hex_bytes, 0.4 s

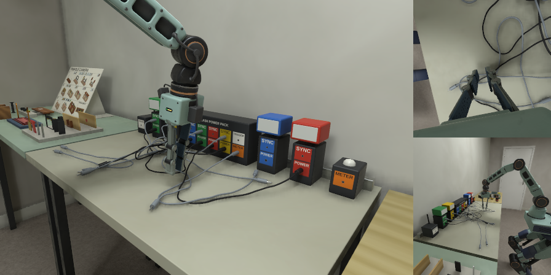R -77 255 643, -14 99 9, 53 0 85, 22. Base. Camera 312, 0 27 96, 100 -2 0

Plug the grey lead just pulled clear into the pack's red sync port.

94C8767AD75A94AAD1D79800800800
